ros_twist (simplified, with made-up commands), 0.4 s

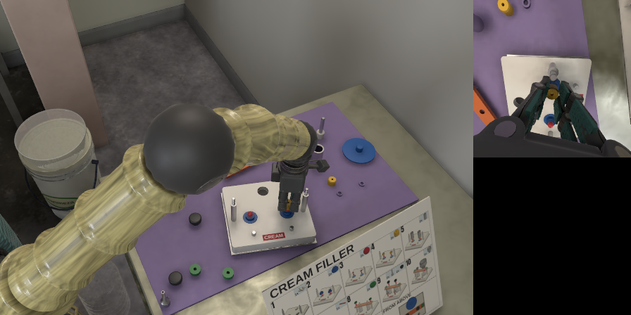R 681 -443 95, 0 0 -100, -86 -51 0, 19. Base. Camera 27 -761 1132, 51 38 -77, 59 -81 0

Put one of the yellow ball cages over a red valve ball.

twist: {linear: {x: 0.003, y: -0.001, z: -0.028}, angular: {x: 0.00, y: 0.00, z: 0.00}}
gripper: {position: 0.000}
cmd_vel: {linear: {x: 0.000, y: 0.000}, angular: {z: 0.000}}
